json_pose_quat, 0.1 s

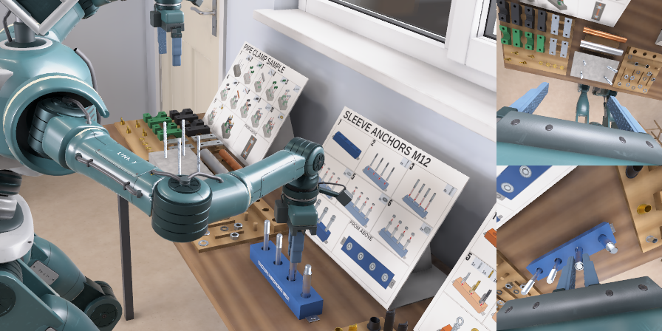R 456 -383 854, -1 0 -100, -27 -96 0, 14. L 402 253 1089, 0 0 -100, 0 -100 0, 110. Base. Camera -84 -1330 1547, 38 82 -42, 92 -40 4
{"right": {"position": [0.456, -0.383, 0.854], "rotation": [0.001, -0.991, 0.134, 0.006], "gripper": 0.014}, "left": {"position": [0.402, 0.253, 1.089], "rotation": [0.000, 1.000, 0.001, 0.000], "gripper": 0.110}, "base": [0.000, 0.000, 0.000]}

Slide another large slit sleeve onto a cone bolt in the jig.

{"right": {"position": [0.456, -0.383, 0.838], "rotation": [-0.001, -0.991, 0.134, 0.003], "gripper": 0.000}, "left": {"position": [0.402, 0.253, 1.088]}}
